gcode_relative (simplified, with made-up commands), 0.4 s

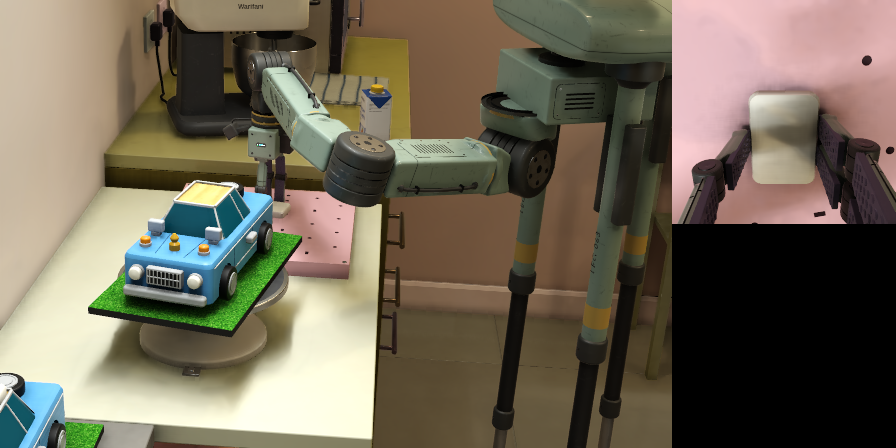R 611 -216 901, -1 0 -100, -53 -85 1, 53. Base. Camera 1088 1668 1662, -29 -88 -38, -96 29 5

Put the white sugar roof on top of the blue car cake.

G91 G1 X1.1 Y0.9 Z7.5 A0.0 B0.0 C1.0 S48.3
